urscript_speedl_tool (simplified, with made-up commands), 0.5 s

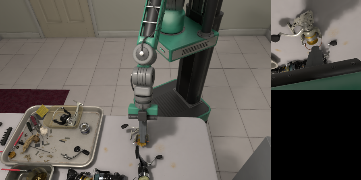R -10 713 420, -5 88 -48, 99 0 -10, 0. Camera 778, -4 71 70, 100 6 0

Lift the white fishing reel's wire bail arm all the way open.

speedl(in_tool([-0.012, 0.002, 0.042, 0.00, 0.08, 0.00]), a=5)
rq_move(255)
